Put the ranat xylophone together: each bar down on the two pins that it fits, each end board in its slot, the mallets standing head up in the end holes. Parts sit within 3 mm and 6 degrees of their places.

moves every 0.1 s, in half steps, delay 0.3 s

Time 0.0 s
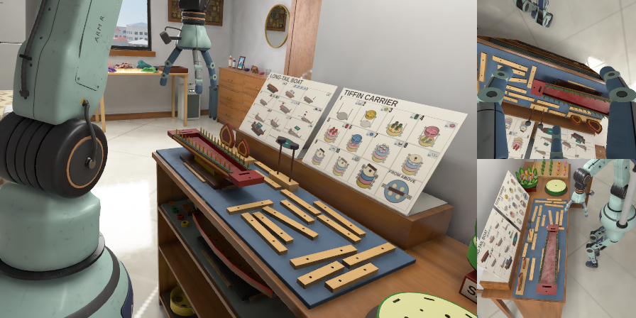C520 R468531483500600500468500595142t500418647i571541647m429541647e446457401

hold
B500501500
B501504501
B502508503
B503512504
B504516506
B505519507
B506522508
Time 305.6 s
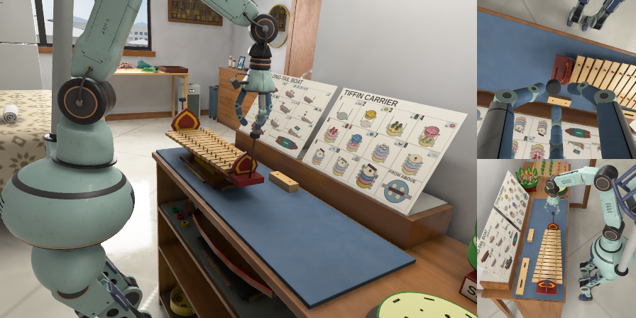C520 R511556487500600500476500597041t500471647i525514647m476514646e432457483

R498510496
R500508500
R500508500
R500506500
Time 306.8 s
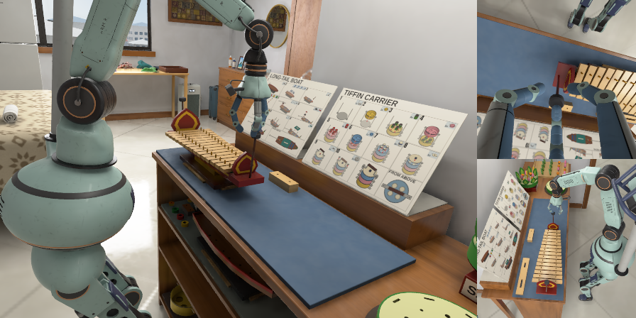C520 R510560484500600501476500597040t500471647i525514647m476514646e433457483

R492504502
R491504503
R489504505
R488504504
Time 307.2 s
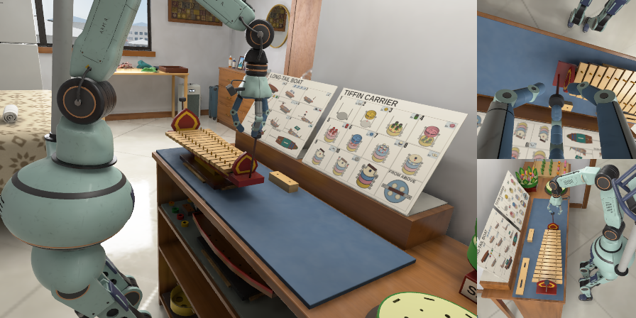C520 R509560484500600501476499597041t500471647i525514647m476514646e432457483

R489504502
Rm497501502
hold
hold
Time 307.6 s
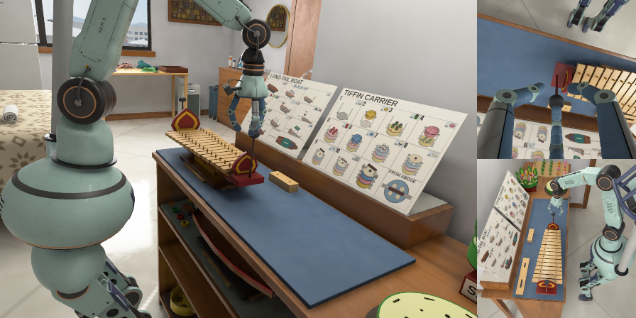C520 R507560485500600501476499597041t500471647i525514647m475514646e430456483

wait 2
R500500500
R502494501m498502501
R505488503
R509482508m501500499
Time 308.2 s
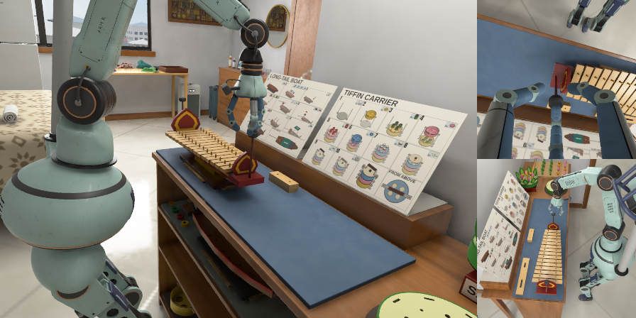C520 R507559485500600501476499597042t500471647i525514647m474515648e430456483

R513486513m502499499
R516492516m502499499
R510496510
hold
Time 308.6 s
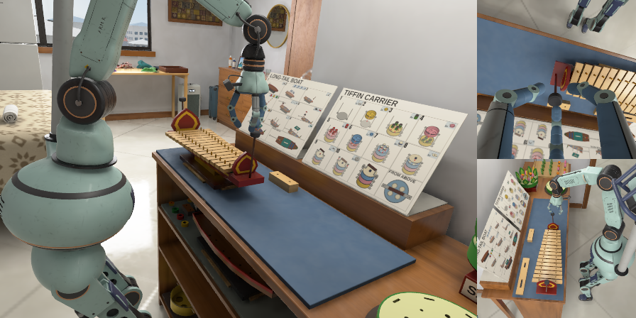C520 R508556487500600500476500597042t500471647i525514647m474515647e430456483

hold
hold
hold
R497510493
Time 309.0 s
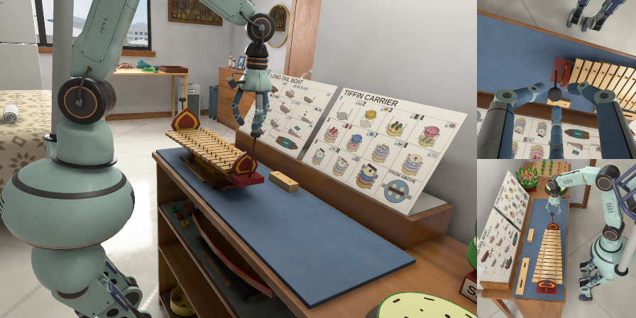C520 R510556488500600500476500597042t500471647i525514647m475515647e431457484

R495518487
R495516489
R498512496
R500510500
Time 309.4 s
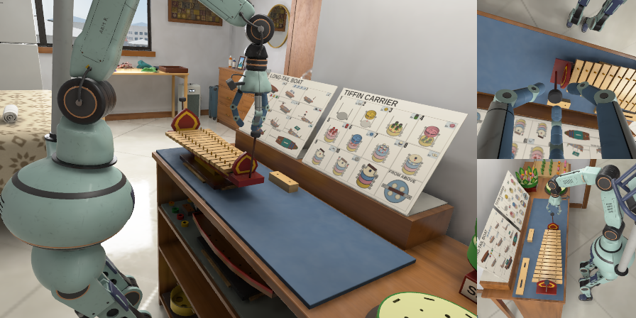C520 R509558486500600500476500597042t500471647i525514647m475515647e431457483

R500508500
R500506500
hold
R499504502
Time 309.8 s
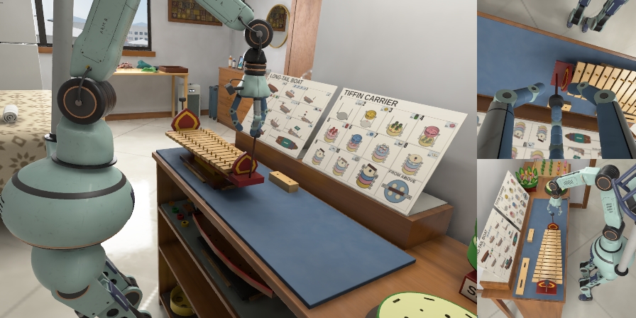C520 R509560486500600500475500597041t500471647i525514647m476514646e432457483

R497504505
R496504507m498501501
R496504507
Rm498501501
hold
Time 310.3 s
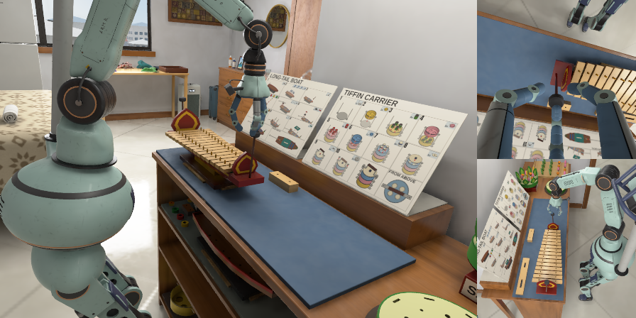C520 R508560487500600501476500597041t500471647i525514647m476514646e432457483

R498504496m497502502
R496504492
R495504489
R496504488
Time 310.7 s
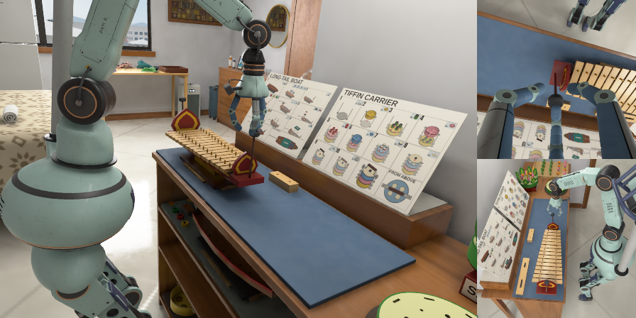C520 R508560487500600501476500597041t500471647i525514647m476513646e431457484

R498504489
R497504491
hold
hold
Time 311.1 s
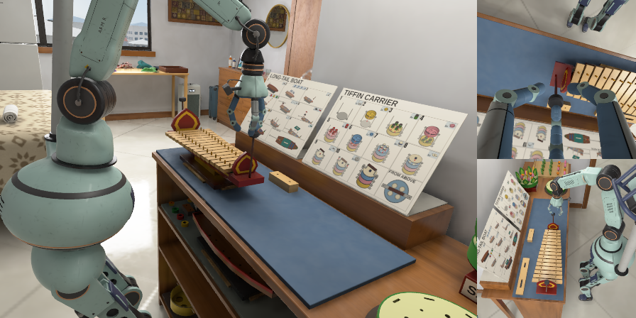C520 R507560485500600501476499597041t500471647i525514647m475514646e431456483

Rm497502501
hold
hold
hold
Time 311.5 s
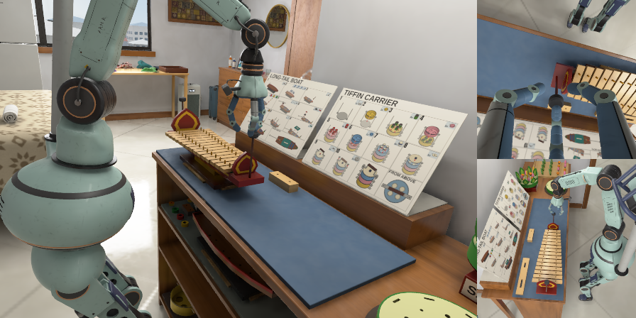C520 R507560484500600501476499597041t500471647i525514647m475514647e430456483

R501500498
R503496499m498501502
R503490502m499500501
R504486505m501499500
R505486506m502498499
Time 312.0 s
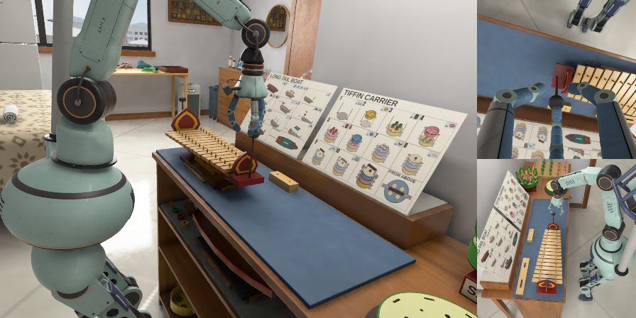C520 R507559484500600501476499597043t500471647i525514647m473516647e430456483

R509490508
R514494512
R513498513
R507500507
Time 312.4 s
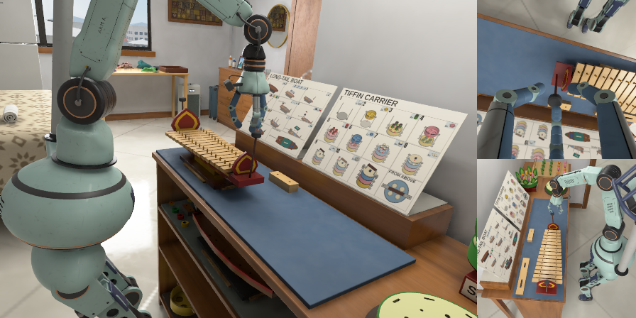C520 R509557485500600500475500597042t500471647i525514647m474515647e431456483

hold
hold
hold
hold
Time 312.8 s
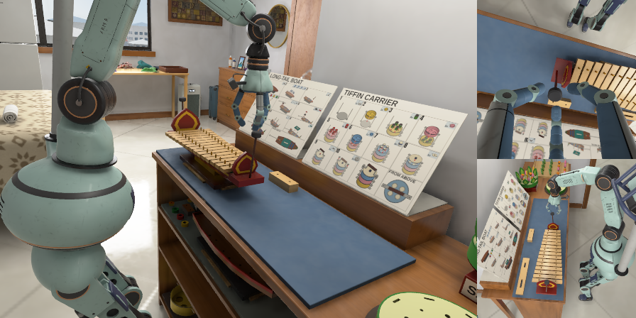C520 R510556487500600500476500597042t500471647i525514647m474515647e432457484

R494508491
R488514485
R493512488
R498510496
R500510500
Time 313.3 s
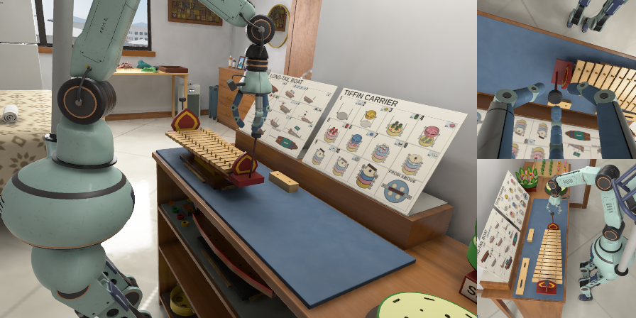C520 R509558485500600500475500597042t500471647i525514647m474515647e431457483

R500508500
R500506500
hold
R502504497
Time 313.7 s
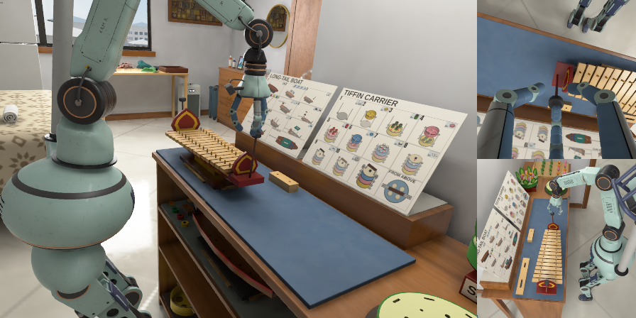C520 R509560485500600500476500597041t500471647i525514647m475514647e432457483

R504502493
R504502493
Rm498501501
R494504501
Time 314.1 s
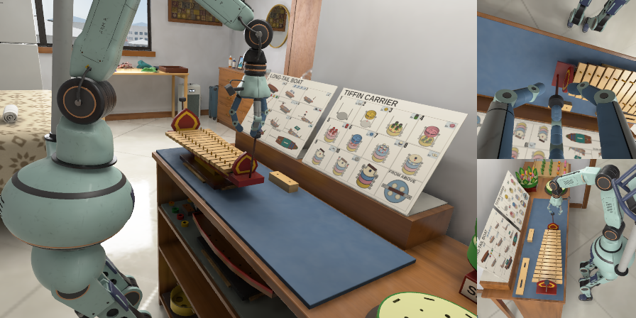C520 R509560484500600501476499597041t500471647i525514647m476514646e432457483

R491504503
R489502502
R489502502
R489504502m497501501
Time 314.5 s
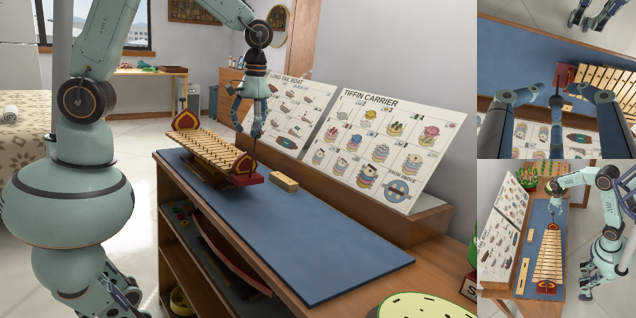C520 R508560484500600501476499597041t500471647i525514647m476514646e432457483

R489504502
hold
hold
Rm498502502
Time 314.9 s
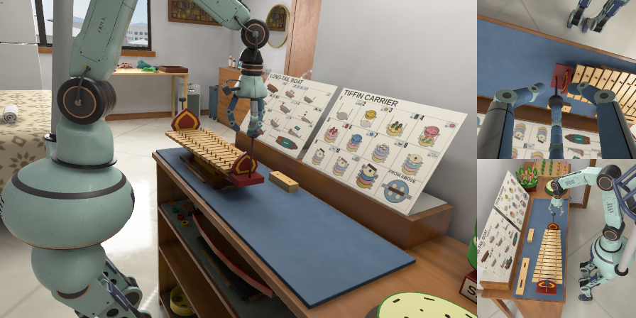C520 R506560485500600501476499597041t500471647i525514647m475514646e430456483

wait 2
R500500500
R502496501
R503490502
R505486503m500500499
R507486507m501499499
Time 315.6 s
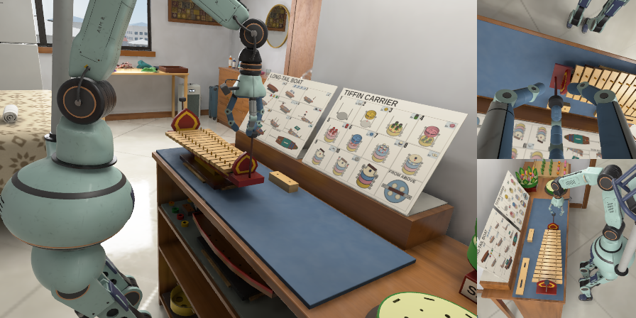C520 R506559485500600501476500597042t500471647i525514647m474515648e429456483

R510490510m502499499
R514494512
R514498512
R507500507
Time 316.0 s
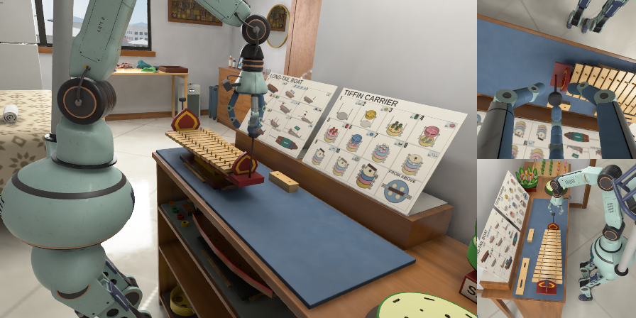C520 R507557486500600500475500597042t500471647i525514647m474515647e430456483

hold
hold
hold
hold
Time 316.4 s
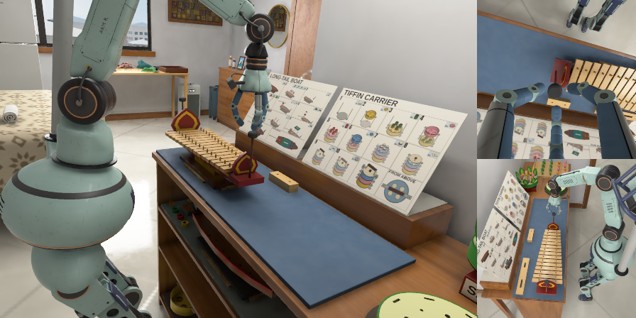C520 R509556488500600500476500597042t500471647i525514647m475515647e431457484

hold
hold
R495500489
R489502480
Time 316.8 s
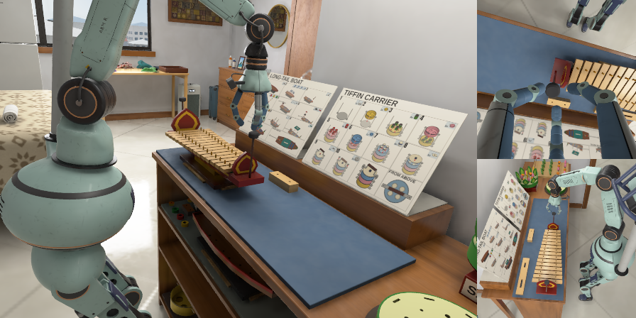C520 R509556488500600500476500597042t500471647i525514647m475515647e431457484

R487508479
R490512483
R497512491
R499510497
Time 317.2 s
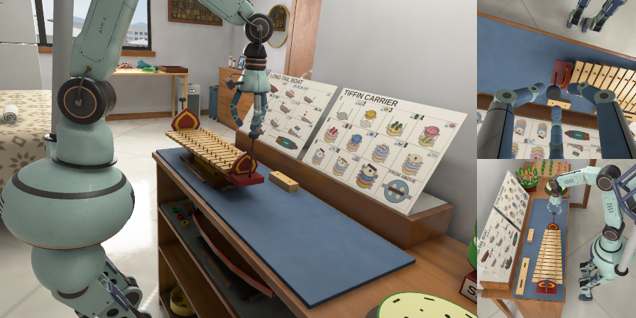C520 R508557485500600500475500597042t500471647i525514647m475515647e430456483

R500510500
R500508500
R500506500
hold
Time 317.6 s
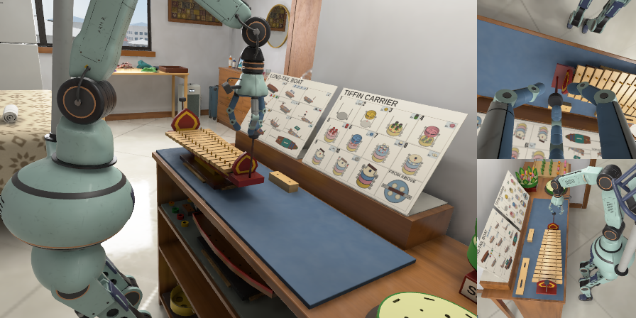C520 R507559483500600500476500597042t500471647i525514647m475515647e430456483

R499502497
R499502494m498501501
R497502493
R497502493m497501501
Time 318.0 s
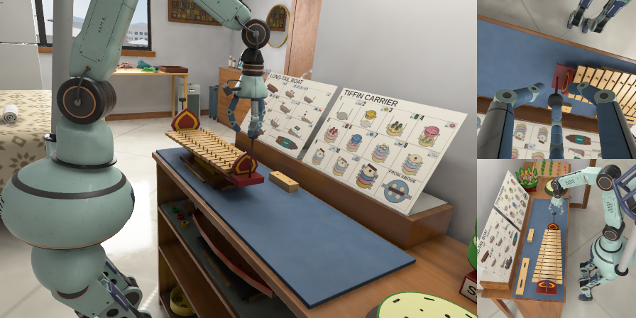C520 R507560483500600501475500597040t500471647i525514647m477514646e430456483

hold
Rm497500501
R502502504
R502502508m497499501
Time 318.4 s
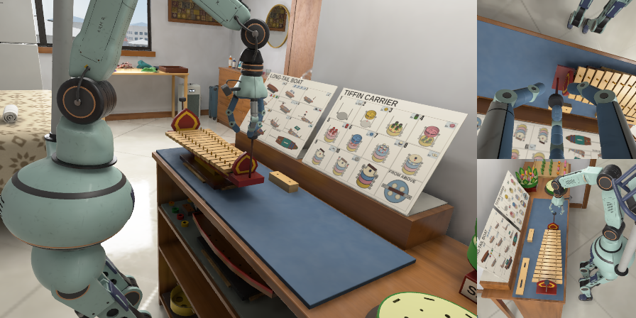C520 R507560482500600501475499597041t500471647i525514647m476515646e430456482

R502502511
R503502509
R503504509
R503504509
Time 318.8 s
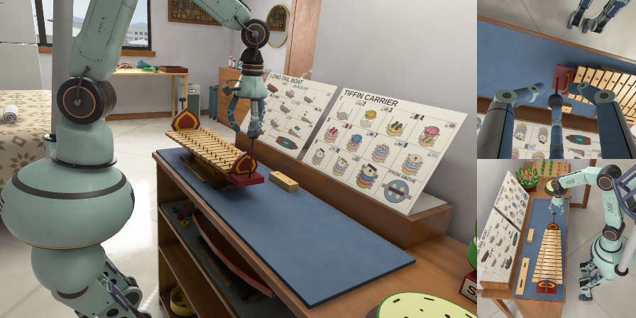C520 R507560483500600501475499597041t500471647i525514647m475514646e430456483

Rm498501501
R501502503
hold
hold
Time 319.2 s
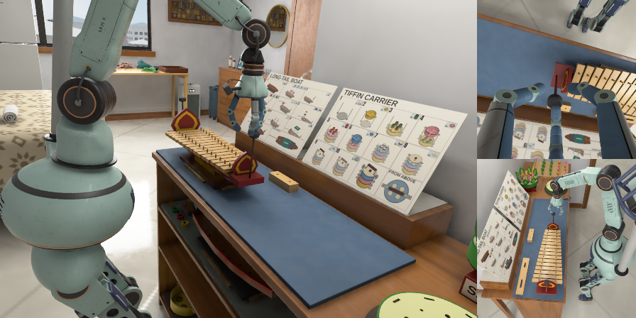C520 R507560485500600501475500597041t500471647i525514647m475514646e431457483

Rm498501501
hold
Rm499502501
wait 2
R499504502
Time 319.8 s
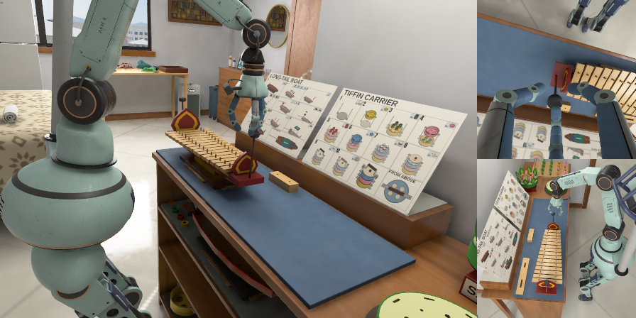C520 R507560485500600501475500597042t500471647i525514647m475514647e431457483

R501504503
hold
Rm499500501
hold
hold
